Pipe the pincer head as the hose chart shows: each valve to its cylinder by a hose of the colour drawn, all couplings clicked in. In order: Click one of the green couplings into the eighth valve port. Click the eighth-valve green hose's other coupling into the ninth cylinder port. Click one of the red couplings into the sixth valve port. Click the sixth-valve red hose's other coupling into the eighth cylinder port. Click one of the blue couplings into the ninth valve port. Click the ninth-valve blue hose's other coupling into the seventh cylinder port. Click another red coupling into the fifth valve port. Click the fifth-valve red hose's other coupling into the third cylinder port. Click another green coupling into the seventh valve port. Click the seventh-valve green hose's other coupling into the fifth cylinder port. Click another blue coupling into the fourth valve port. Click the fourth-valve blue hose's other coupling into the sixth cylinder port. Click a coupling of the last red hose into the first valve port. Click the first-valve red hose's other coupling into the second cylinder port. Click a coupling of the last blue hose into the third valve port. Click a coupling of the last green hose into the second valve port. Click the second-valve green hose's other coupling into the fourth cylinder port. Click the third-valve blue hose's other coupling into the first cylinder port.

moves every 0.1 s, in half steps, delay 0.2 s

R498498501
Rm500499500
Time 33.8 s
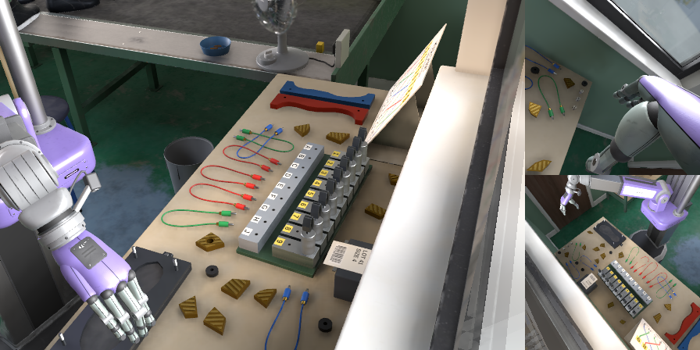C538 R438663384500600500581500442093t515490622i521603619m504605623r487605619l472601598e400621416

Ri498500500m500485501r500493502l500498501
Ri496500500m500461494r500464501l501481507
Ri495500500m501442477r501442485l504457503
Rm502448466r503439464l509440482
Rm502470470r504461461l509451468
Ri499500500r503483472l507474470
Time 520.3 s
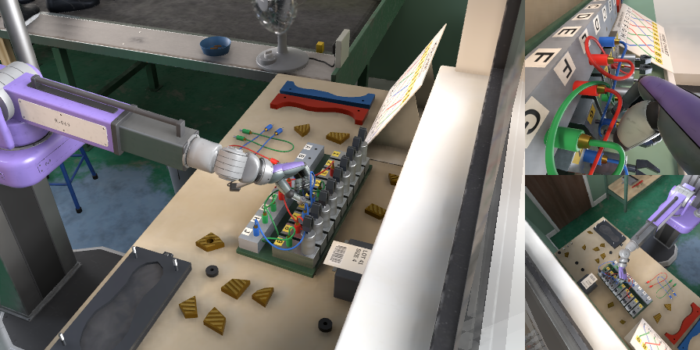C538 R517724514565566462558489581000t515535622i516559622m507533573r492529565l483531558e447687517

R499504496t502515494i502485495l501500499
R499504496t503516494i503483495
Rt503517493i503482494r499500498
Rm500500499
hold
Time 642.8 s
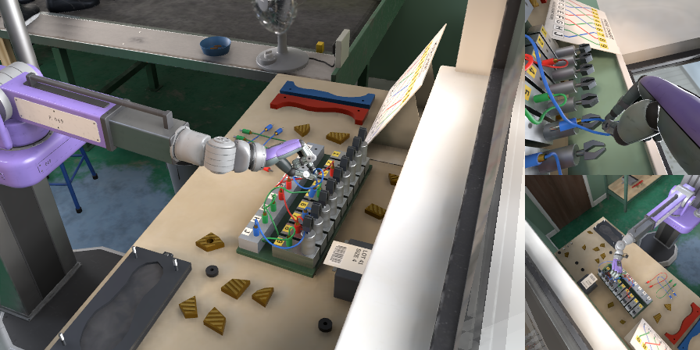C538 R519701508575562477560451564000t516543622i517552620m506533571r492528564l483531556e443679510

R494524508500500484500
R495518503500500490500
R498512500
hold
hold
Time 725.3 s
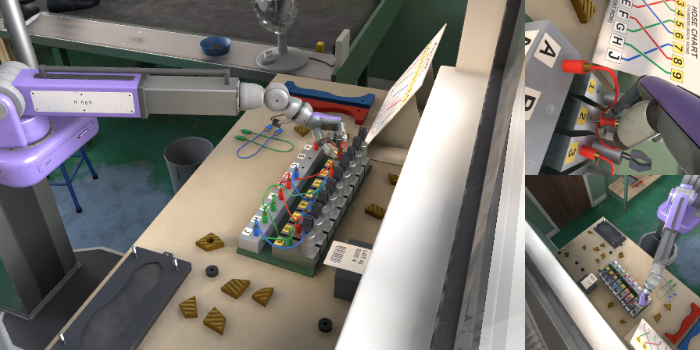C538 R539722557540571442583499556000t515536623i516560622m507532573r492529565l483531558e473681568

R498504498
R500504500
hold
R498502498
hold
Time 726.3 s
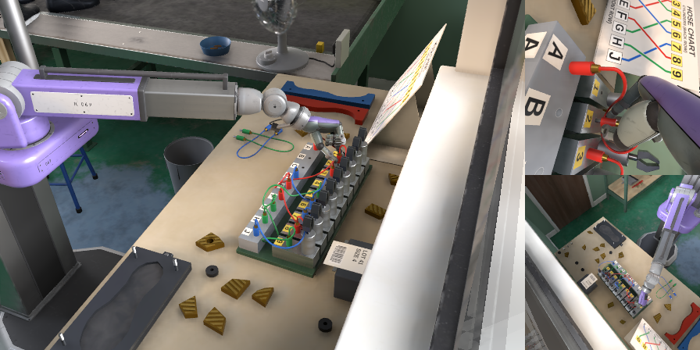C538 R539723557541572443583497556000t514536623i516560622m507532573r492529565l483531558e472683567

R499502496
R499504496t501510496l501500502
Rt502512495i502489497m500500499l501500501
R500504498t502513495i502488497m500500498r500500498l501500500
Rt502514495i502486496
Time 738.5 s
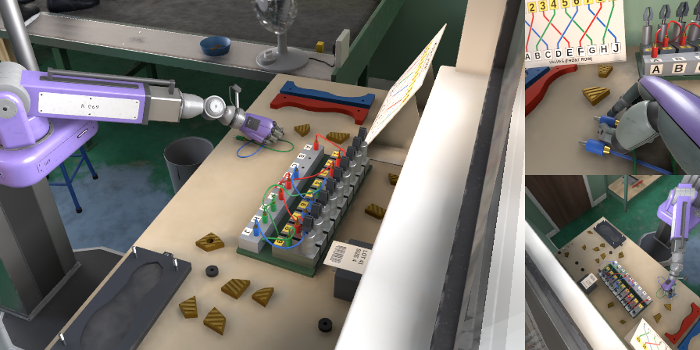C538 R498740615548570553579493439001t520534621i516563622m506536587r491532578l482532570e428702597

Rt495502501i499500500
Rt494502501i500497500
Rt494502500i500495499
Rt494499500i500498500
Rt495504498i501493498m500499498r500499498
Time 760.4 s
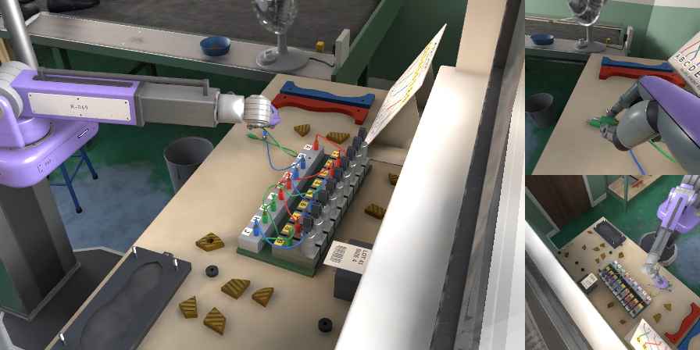C538 R481722598462584539563493577000t517536622i516561622m507533574r492529567l483531559e460681557

hold
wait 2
R508484488486498483500
R519470477472496465500t502507498i501495499r500500499
R528462471465496457500t502508498i501494499m500500499r500500498l501500501
R532466468463496455500t501510497i501492498m500500498r500500497l501500499
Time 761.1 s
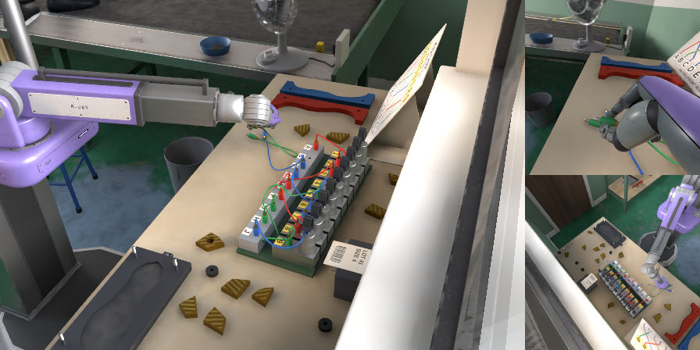C538 R484719596471591531561493579000t517536621i516561622m507533575r492529568l483531560e459676558

R537468465463498455500t500511496i501490498m500500497r500500496l501500498
R540470460463496455500t501512495i502488497m500500497
R542474460463496455500t501513494i502486496m500500497r500500496
R544478457463496455500t501514494i502485496l501500499
R547480456463496455500m500500498
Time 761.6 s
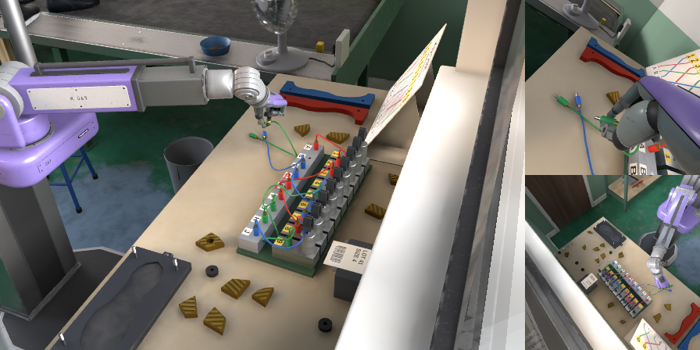C538 R494713587504600503557495582000t518538621i516561622m507533572r492529565l483531558e453664561

R549484456463496455500
R547492456463496455500
R547502456463496455500
R546512459466496459500
R543522463469496464500
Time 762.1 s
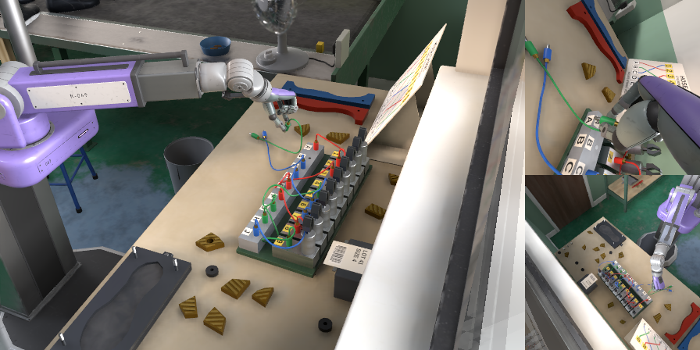C538 R507709575540588474553501585000t518537621i516560622m507533570r492529564l483531556e450665563

R536536469478498476500
R531542474487498487500
R524542480
R516536488
R507520494t500510496i501491498
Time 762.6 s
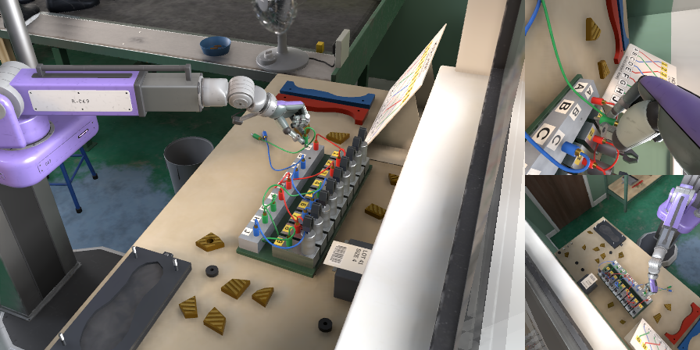C538 R518717567558571460551506586000t518537621i516560622m507533570r492529564l483531556e452676562

Rt500506498i500496499
Rt500507498m500500501r500501500l501500502
Rm500500502
Rm500500503l501500503
R498498498
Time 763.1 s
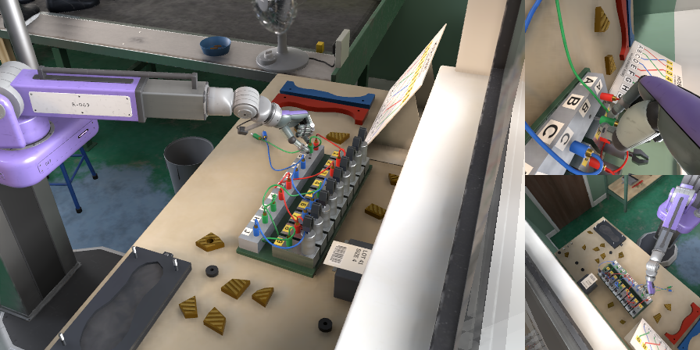C538 R520721566559570460551506586000t518536622i516561622m507533570r492529564l483531557e453679561

R496502499
R496506499
R496508499498500500500
R498506498
R498504500
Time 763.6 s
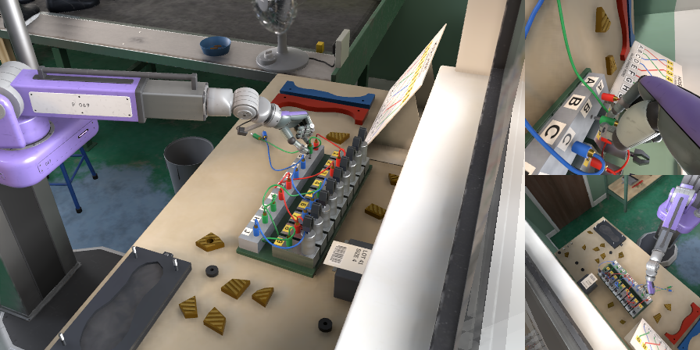C538 R519722566559570460551507586000t518537622i516561622m507533573r492530565l483531558e453680562

R498504500
hold
R498502498
hold
hold
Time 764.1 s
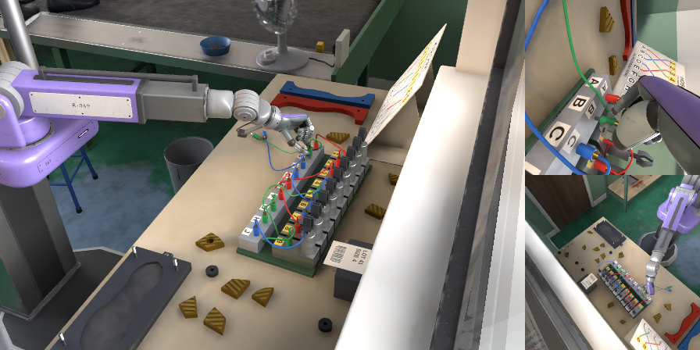C538 R519723566558570459551507586000t518537622i516561622m507533573r492530565l483531558e453681562

hold
R500500498
R500502498
Ri501493499r499500499
R500504498t502509496i501492498m500500499r499500498
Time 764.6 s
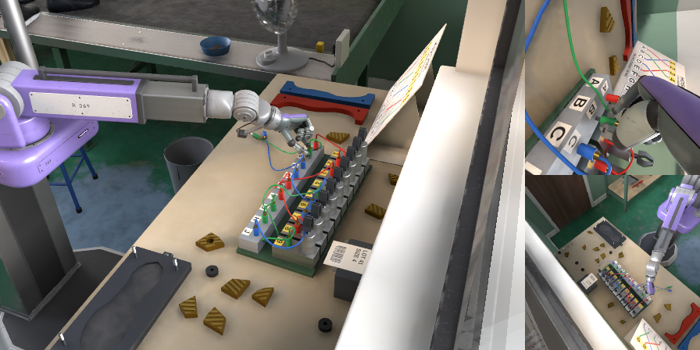C538 R519723566559570459551507586000t518537622i516561622m507533573r492530565l483531558e453681562

Rt502511496i501490498m500500498l500501500
R500504498t499512496i502487497l500500499
Rt499513495i502485496m500500498
Rt500515494i503484495
Rt501515494
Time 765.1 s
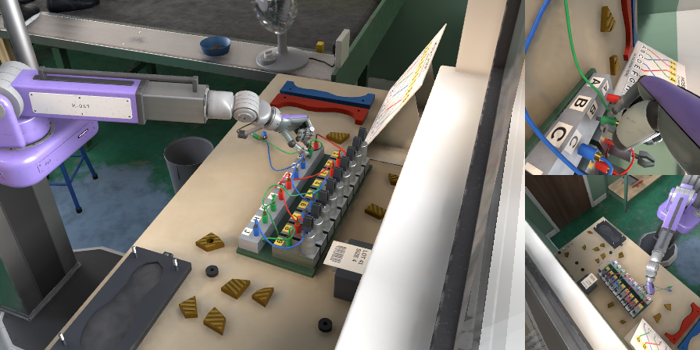C538 R520724566559570459551507586000t516537621i516561622m507533571r492529564l482531557e453682562

hold
Rr500499498
R497502497t501516493i502482494
hold
R497504497i503481494r500500499
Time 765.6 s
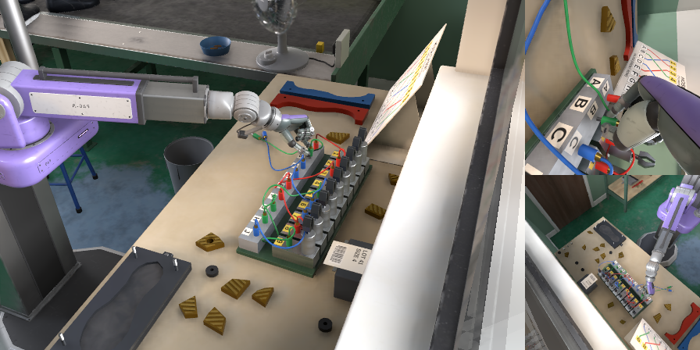C538 R520724566559570459551507586000t516538621i516561622m507533570r492529564l482530557e453682562

R497506497
hold
R499508496
hold
hold
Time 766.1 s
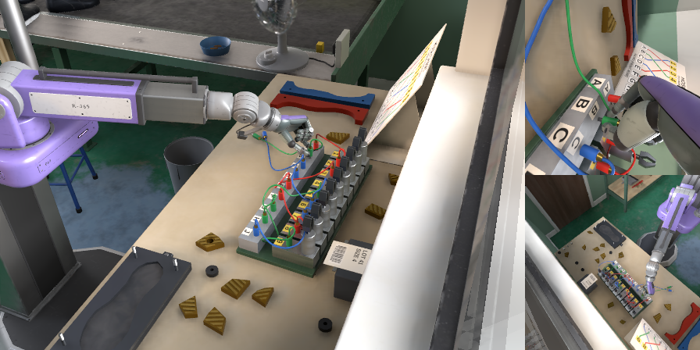C538 R519725566559570459551507586000t514539621i516562622m507533570r492529564l482530557e453682562

hold
R498502498
R498500498i503481494
R498498498502502502500t502510496i502486496m500500503r500500503l501500502
R500498498503502503500t501500499i501496499m500501506r499501506l501500506
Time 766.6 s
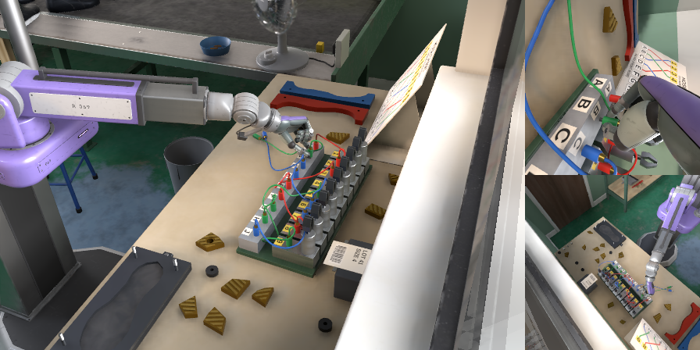C538 R519725566559570459551507586000t514539621i516562622m507533570r492529564l482530557e453683562

R499496496505502505500t501493501i500502500m499503514r499502512l500501511
R499492496508502508500t500492501i499503500l500501508
R501484494516504517500t500493501i499503500
R505476493522508524500t500497501m500501504r500501503l500501502
R506474492527508527500r500501502l500501502
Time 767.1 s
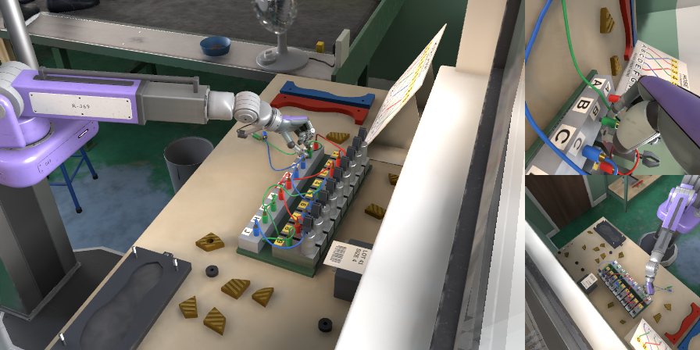C538 R519725566554575462552505585003t515532622i516564622m506535583r491530575l482531566e456680560

R505476493524508525500t500503500i500505501m500501502l500501504
R503482493519506518500t500504500i500501501
R501488496511504512500
Ri500496500
R498496498502500502500i500496500
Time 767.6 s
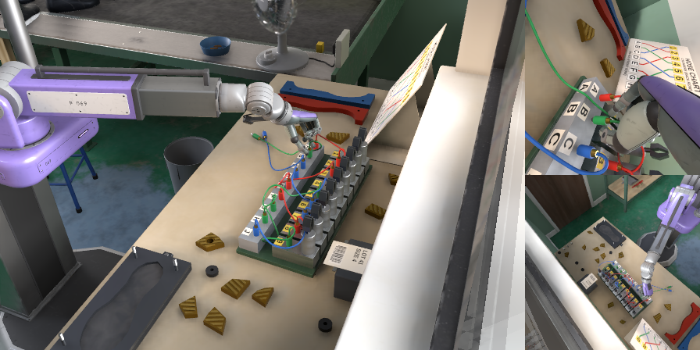C538 R520720565536590475557500582005t515532622i515567623m506537587r491532578l482532570e464672554

R498498498t500502499i500498500
Rt501507498i501494499m500499498r500499498l500500499
Rt500503500i501498500m500499500r500499500l500501501
Rt500503500i501496499
Rt499502501i500496499m500500501
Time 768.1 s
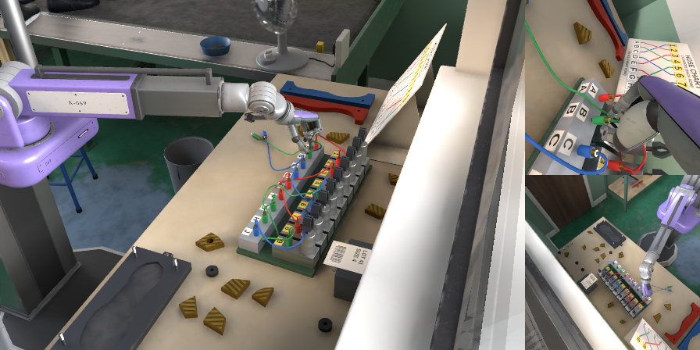C538 R520720565534591476557500582000t516537621i516561622m506536586r491531578l482532569e464672554

Rt499503500i500497499
Rt500501499i499506501r500500499
Rt501507497i500501500m500500498r500500497l501499499
Rt501509496i500496499m500498496r500499496l501499496
Rt501507497i501495499m500498496r500499496l502499496
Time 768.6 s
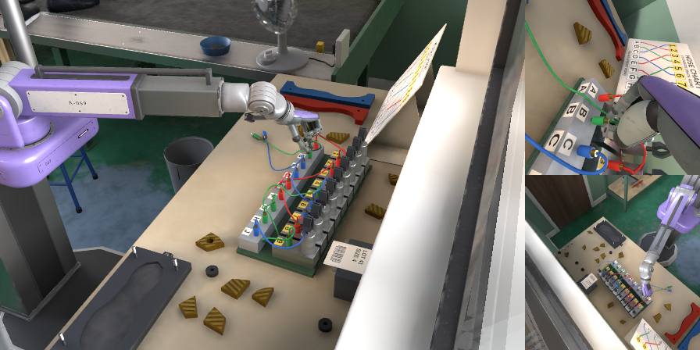C538 R520720565535591476557500582000t515538622i516562622m506536587r491531579l482533570e464672554

Rm500498496r500499496l502499496
Rt500506498i501496499m500498496r500499496l502499496
Ri500495499m501498496r500499496l501499496
Rm501498496r500499496l501499496
Rt500507498i501494499m500499496r500499496l501499496
R498504498t500507497m500499496r500499496
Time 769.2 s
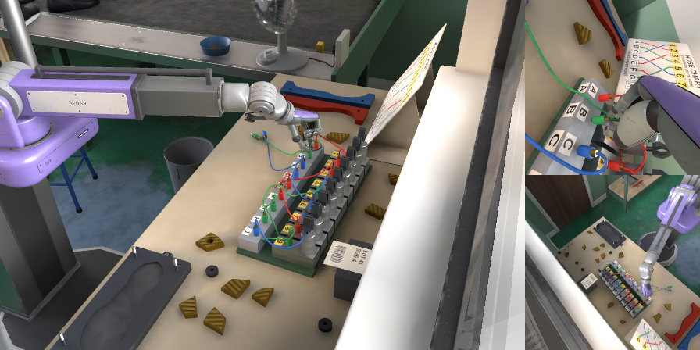C538 R520720565535591476557500582000t516541621i516561622m507534582r492529572l484530562e464672554

R498510498t500510497i501491498m500499496r500499496l500500498
R497514497t501512496i502489497m500499496r500499496l500501499
R497518497t502513495i502487496m500499496r500500496l500501499
R497520495t502515494i502486496m501499496l500501499
R499524494t501509497i501491498m501499496l500501500
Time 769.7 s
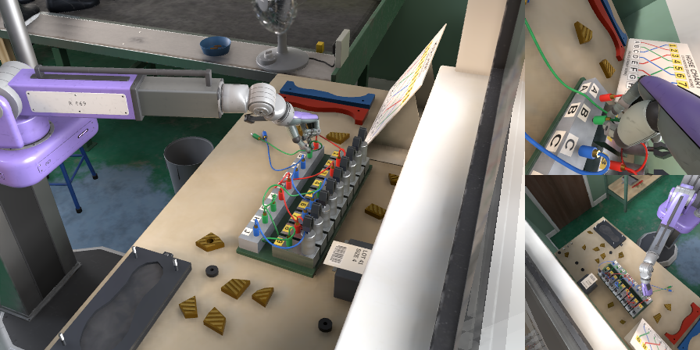C538 R520721565535591476557499582000t515542621i516561622m506534578r492528567l484530558e464673554

R499526494t501506499i501494499r500501499l500501503
R499524496m500499499r500501502l500500505
Rm500499501r500501503l500500506
hold
hold
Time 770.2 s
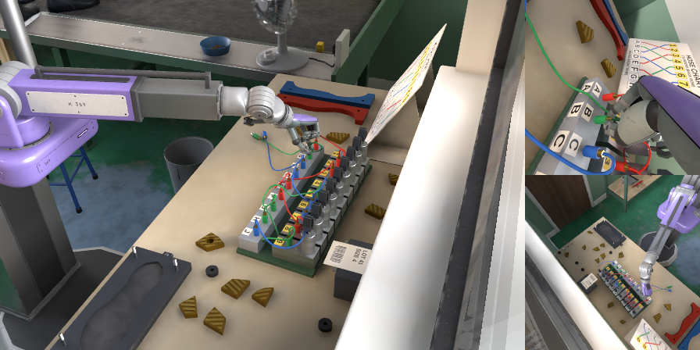C538 R519722565536590477557499582000t514543621i516562622m507534577r492529569l483531561e464675554

R502510498
R502502500t502505499i501495499m500500501r499500500
R502500500t500502500i500498500r499500500l500500501
Rt499500499i500501500m500500499r500500499l500500499
R500498498t499500499i500502500m500500499r501500499l500500499
R498492500
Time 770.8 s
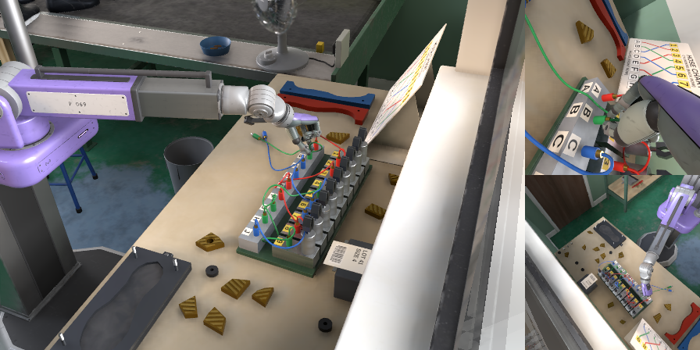C538 R520722565535591476557500582000t515541622i516562622m506535578r492529571l482531563e464674554

R495472503t500500499i500502500
R490450509t499498500i499503501l500500501
R487428515t500491500i499506500m500500502r499500502l500500503
R489418525503500503500t500488501m500501506r499501505l500501506
R498420535514504515500t501490501i500503500r499501503l500501502
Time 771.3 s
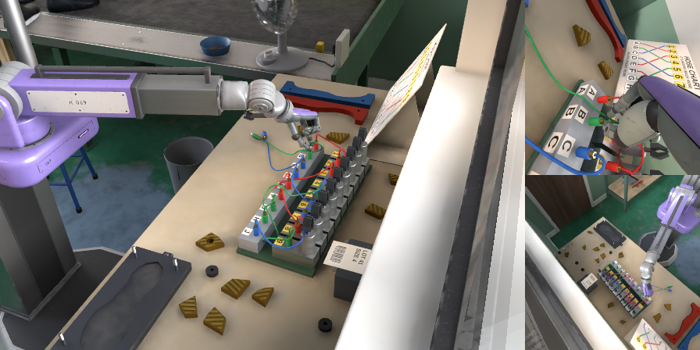C538 R519716566535591476557500582000t514540621i515565623m506535577r493529570l482531562e463667556

R504436544527508529500i500499500m500501506r500501503l500501502
R507462548533510538500m500501504r500501503l500501502
R504486546536508541500
R496504544538508541500m500501502r499501503l500501505
R483514543538510541500
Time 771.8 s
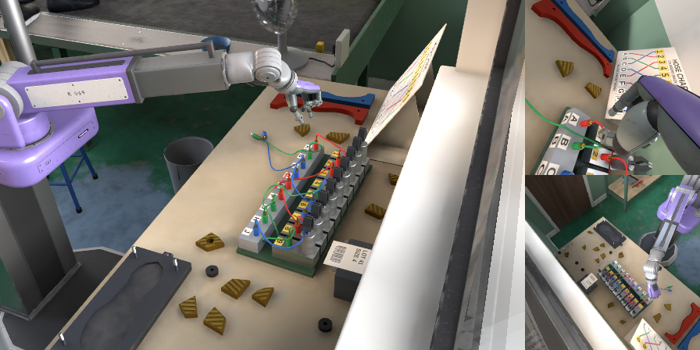C538 R518701577514599491561498579008t515528622i515568623m506536585r492531576l482532567e473654558

R468520540538510541500r500500501l500500502
R456524539538510541500l500500501
R443528538538510541500
R433538538538510541500
R428552535538508541500
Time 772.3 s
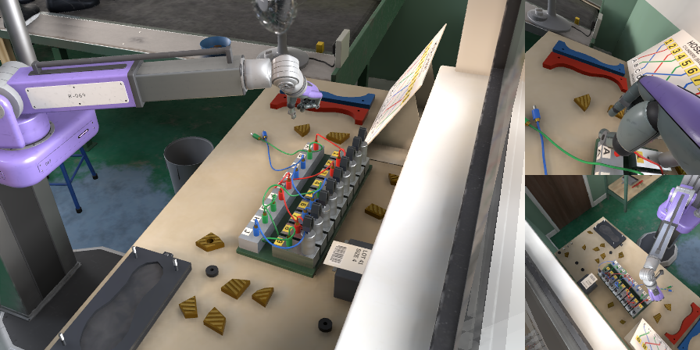C538 R511706589480595523569497572009t515528622i515567623m506537587r491532579l482532570e479662556

R429566533536508539500
R440574526530508532500
R455576519522506524500
R472568511511504514500
R483556508
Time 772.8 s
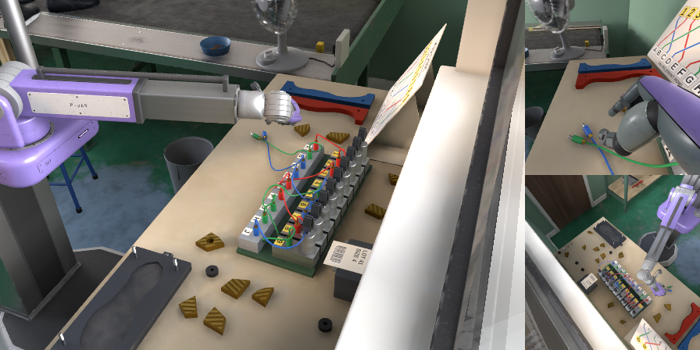C538 R494720598456574550575499566009t515528622i515567623m506537587r491531579l482532570e472685554

R491532504
hold
hold
hold
R476512522506494492500t500502500i500498500
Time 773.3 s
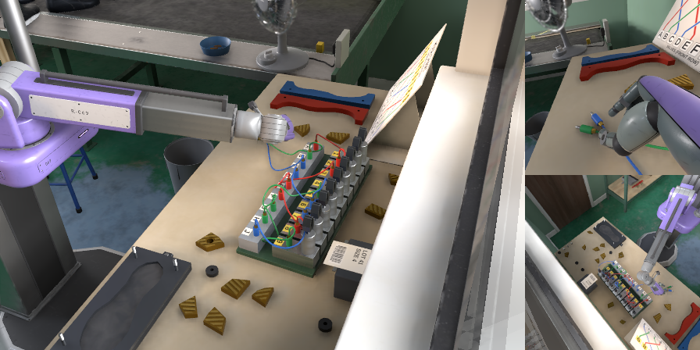C538 R491729600454571553576500566009t515528622i515567623m506537587r491531579l482532570e470692555

R456526543510488490500t501507498i501493499m500499498r500499498l501500499
R453532544508490492500t500502500i500498500m500499500r500500499l500500501
R466528530t500503499i500497499l500500501
R479526517t500505499i501494499m500499498r500500497l501500499
R488522511t500501500i500501500m500501500r500500499l501500500
R493520506t500503499i500497500m500500499r500499498l501500499
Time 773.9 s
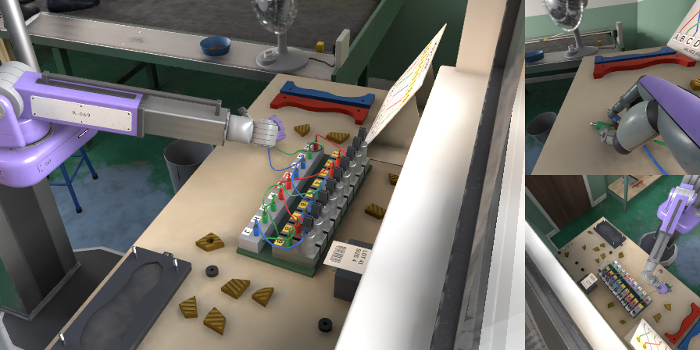C538 R483736608454570554571493570002t515532621i516563622m506536587r492531578l482532570e463700561

R496518501t499496501i499504501m500501502r500500501l500500502
R498514498i500503500
Rt496494502
Rt495492502l500501501
Rt494491503i499503500
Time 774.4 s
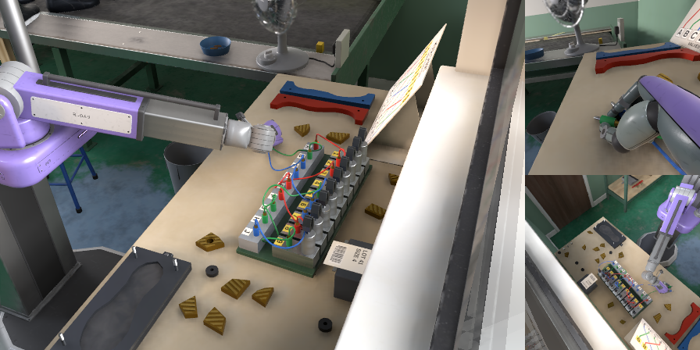C538 R482740609454570555572493569000t519536620i516563622m506536587r492531578l482532570e463703561

Rt493490503
Rt495498501i500496499m500500499r500500499l501500500
Rt497503499i501491498m500499496r500499496l501499497
R498506500t497508498i502486497m500498496l502499496
Rm500498496r500499496
Rm500498496r500499496l502499496
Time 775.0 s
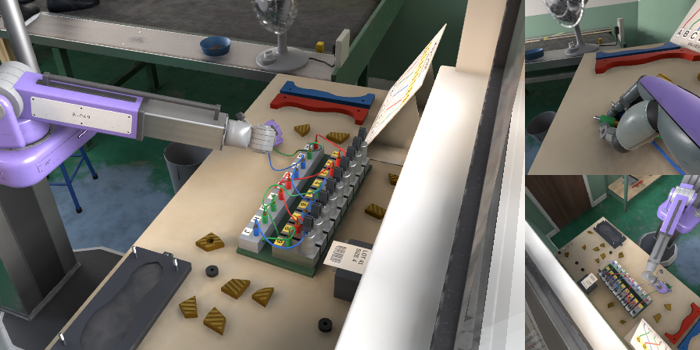C538 R483740609454570555572493569000t519536620i516562622m506536585r492531577l482532569e463703561

Rt497509497i502487496m500498496r500499496l501499496
Rm500499496r500499496l501499496
R496506501500500498500i501487496m500499496r500499496l501499496
Rm500499496r500499496l501500497
Rm500499496r500499496l501500497
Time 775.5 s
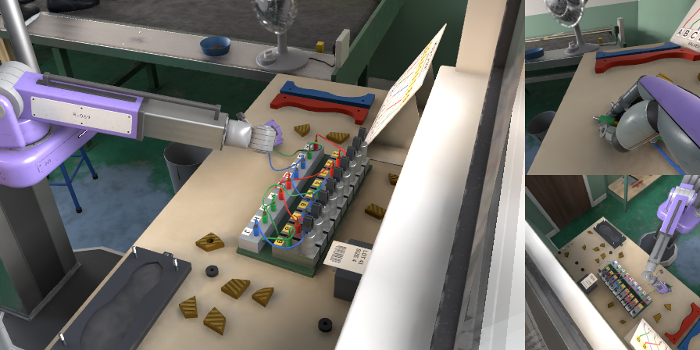C538 R483740609454570554572493570000t520537620i517560622m507533578r492529571l484530562e463703561

R498506500m500499496r500499496
Rm500499496r500499496l500501498
hold
R498502500m500500497r500500497l500501499
R498500500
R498496500
R498486498m500501499r499501498
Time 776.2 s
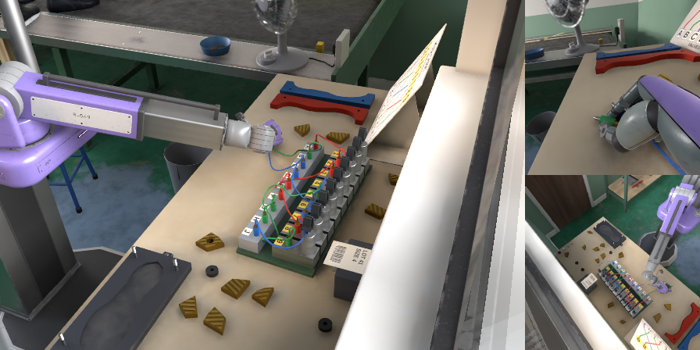C538 R482740609454570554571493570000t519537620i516560622m507532571r492528565l483531557e463703561

R500470498
R499450496t499507498i501492498
R503432493t501504499i501495499m500500501
R507418486495500495500m500500503r500501500l501500503
R515406474484498483500t502506499i501494499
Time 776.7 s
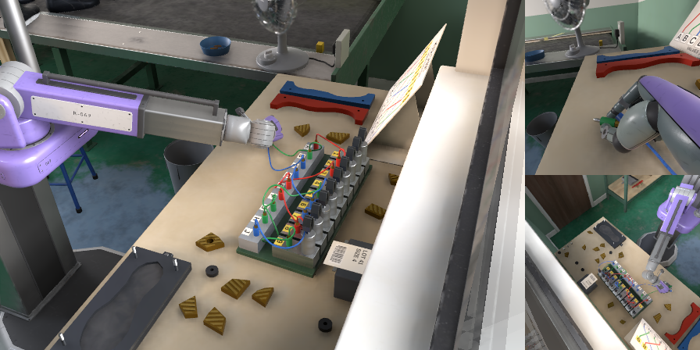C538 R483733609454571554572493570000t516536621i516560622m507533570r492529565l483531557e463695561

R516412470478498476500t501507498i501492498
R510446479486498483500t501509497i501491498m500500499r500500498l500500501
R503480493494500493500t501510496i501490497l501500500
R500498498t501509497i501492498m500500498r500500497l500500499
Rt501505498i501496499l501500500
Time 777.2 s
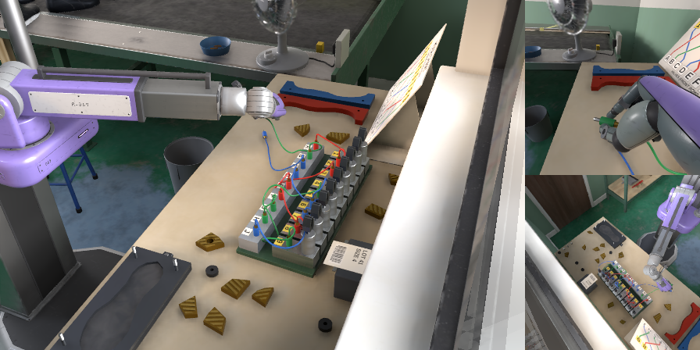C538 R486715603463581545570492571000t517535621i516560622m507533572r492529566l483531558e462677560

Rm500500501r499500499l501500502
Rt501504499m500500503r499500501l501500503
R504488489494498493500t501506499i500494499
R519462465479498480500t501506498
R533442439466498467500
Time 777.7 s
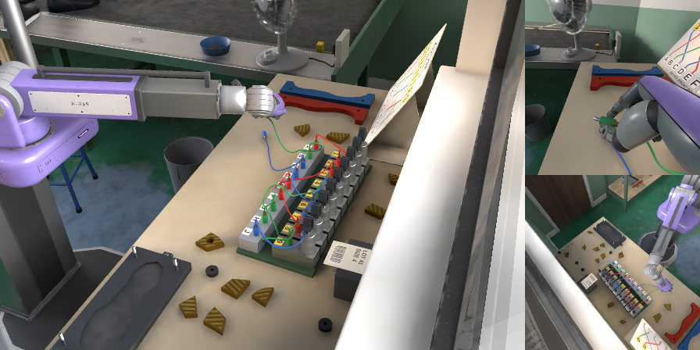C538 R486716603464582545570492571000t518535621i516561622m507533573r492529566l483531558e462677560

R540440423460498460500t501508497i501492498
R544450414459496456500t501510497i501491498m500500499r500500497l501500500
R543458410457496456500t501511496i501490497m500500497l500500499
R541468411458496458500t502512495i502488497
R539474411458496458500t502514494i502486496r500500497
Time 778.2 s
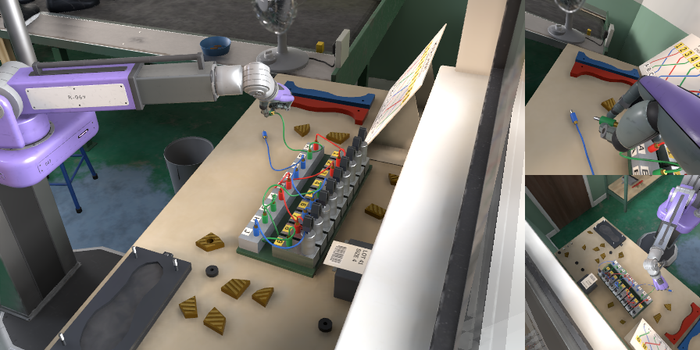C538 R497704585491598517566493575000t518536621i516560622m507533573r492529566l483531559e460658555

R539482409458496458500t501515494i502485496m500500498l501500500
R539486409457496456500
R541492409457494456500l501500500
R545496410457494456500t501515494
R551504408458496458500
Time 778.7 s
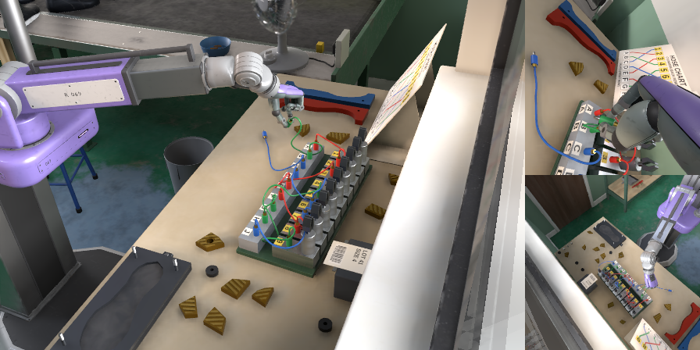C538 R509699562526595482562498579000t519536621i516559622m507533570r492529564l483531557e456654549

R559518409458496458500
R559536419463496465500
R549558437476498477500
R534572459490500490500t498515495i503483495
R521574477495500497500
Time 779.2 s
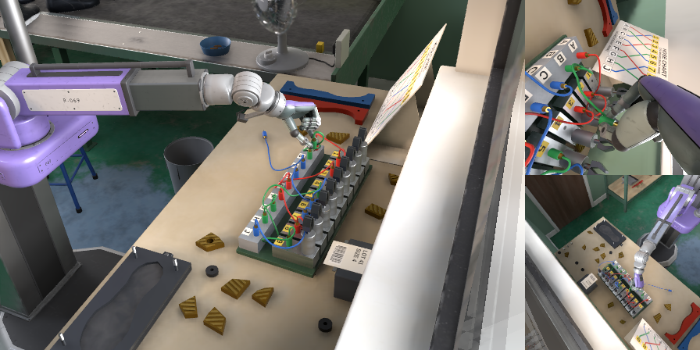C538 R524703540554572456558505581000t520536621i516559622m507533570r492529564l483531557e458666541

R512564489
R505548495498500500500t499518493i502484494
R502532498498500500500t499515495i501488496
R498514498t500511497i501493498
R498504498m500500501l501500501
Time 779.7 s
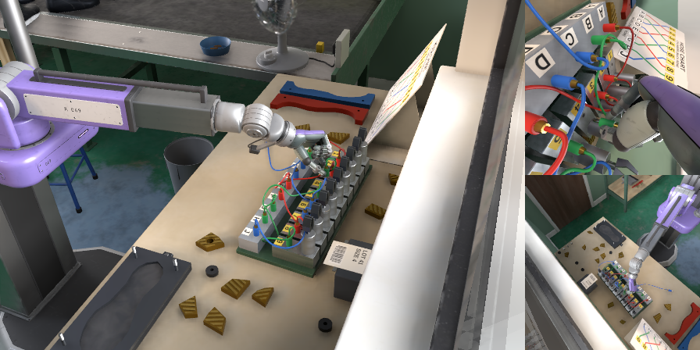C538 R529719535556569454559507581000t516534622i516557621m507533570r492529564l483531557e462679539

Rm500500502r499500500l501500502
R498498500
hold
hold
R498498498
R496502499507500494500
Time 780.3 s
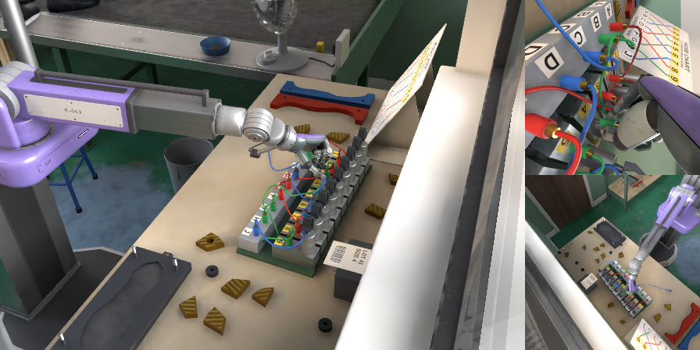C538 R529721535556569453558507581000t515534623i516558621m507533572r492529565l483530558e462679539

R496508499514500491500m500500501r500501500l501500502
R496508499513500493500
R498506498
R498504498
R498504498
R498502498
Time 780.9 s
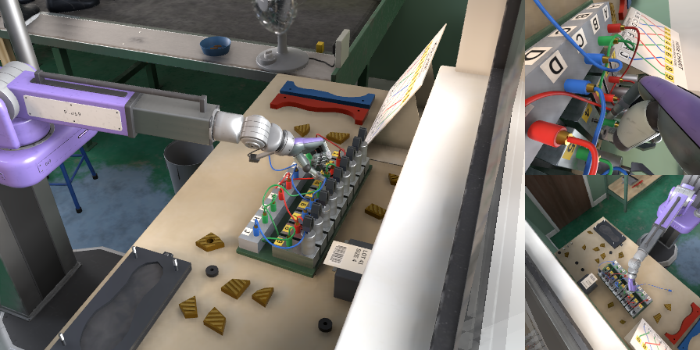C538 R529723535559569458559499581000t515534623i516558621m507533573r492530566l483530559e460683537

R498502498
Rt502512496i502490497r500500498
Rt502513495i502488496m500500499r500500497l501501499
R500502498t502515495i502486496m500500498
Rt503516494i502485495
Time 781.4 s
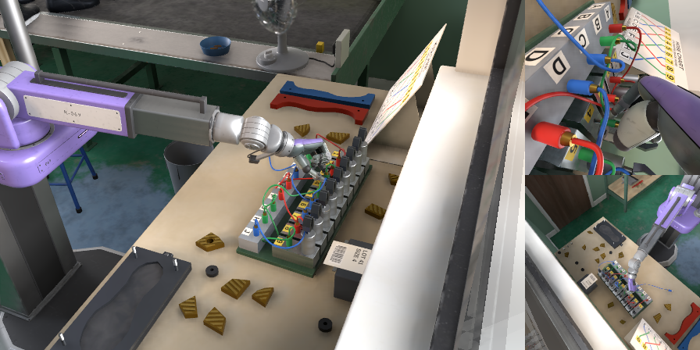C538 R528723535559569458559499581000t514535623i517558622m507533573r492530566l483530559e460683537

Rt503518493i503483494r499499498l501500500
Rm500500499
R498498498i503483494
R498494498
R498494498
